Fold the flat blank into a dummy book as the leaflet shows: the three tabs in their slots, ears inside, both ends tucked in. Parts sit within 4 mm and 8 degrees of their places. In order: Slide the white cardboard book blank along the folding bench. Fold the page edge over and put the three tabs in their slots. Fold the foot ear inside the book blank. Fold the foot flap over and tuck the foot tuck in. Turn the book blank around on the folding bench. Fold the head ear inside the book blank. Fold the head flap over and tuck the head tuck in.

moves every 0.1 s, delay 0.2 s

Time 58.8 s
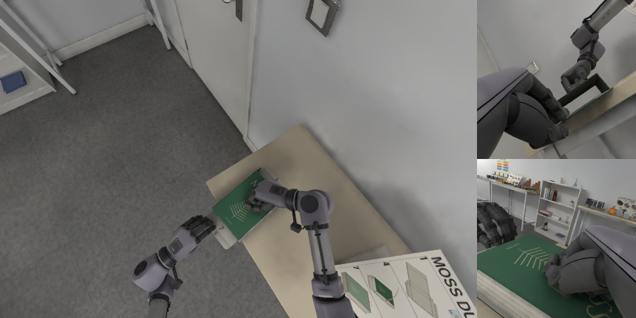C570 R506695284451585483425469558000t534566602i522542564m505540564r489537559l473536554e553654201 L474699266564553556460585466004t515463625i521446626m505444625r489446622l470445610e447651172 E492569

Lt500492498i500506498m500501499r500505500l501504500
Lt502481493i499511496m500502498
Rt497496503r500501500 Lt503471487i499516493m500505496r500503499
Lt504471487i499516493m500506497r500506497
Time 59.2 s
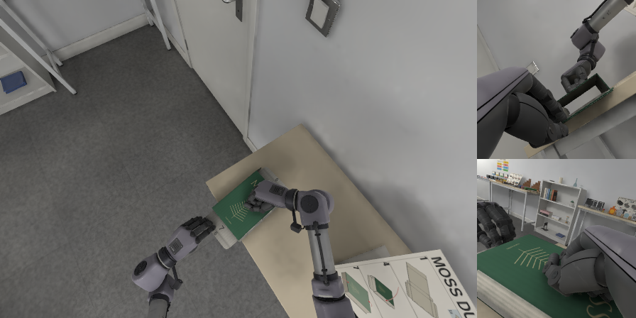C570 R506695284451585483425469558000t534566602i522542564m505540564r489537558l473536554e553654201 L474699266564553556460585466000t515462625i521448626m505447625r489449623l471450610e447651171 E492569

Lt504473487r501507497l500501499
Lt504474488
Li499516493
Rr500500501 Lr501507496
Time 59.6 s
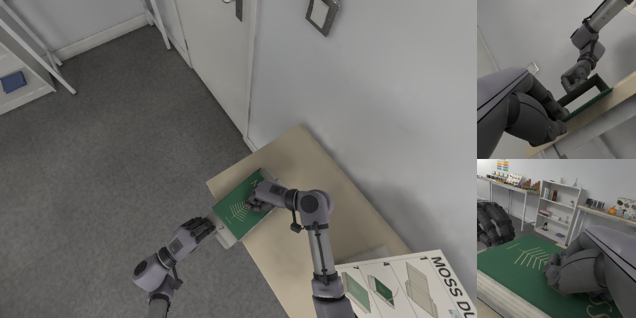C570 R506695284451586483425469558000t534566601i522542564m505540564r489538558l473536554e553654200 L474699266564553556460585466000t515460624i521448626m505448624r489449623l472451609e447651171 E492569

hold
Rr500499501l500499501 L500499499497500503500
Rt497496504 L501497500492500509500
L501495500487499514500
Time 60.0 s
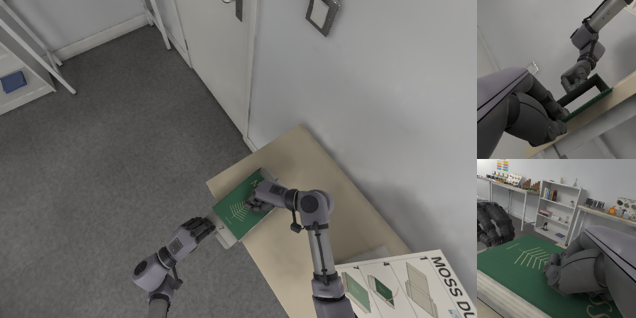C570 R506695284451586483425469558000t534566601i522542564m505540564r489538559l473536554e553654200 L474698266563554555459584465000t515460624i521448626m505448624r489449622l472451609e447650171 E492569

L502495501486499515500
L502496501487500515500
L502497501487500515500
Rl500501500 L503497501487500515500
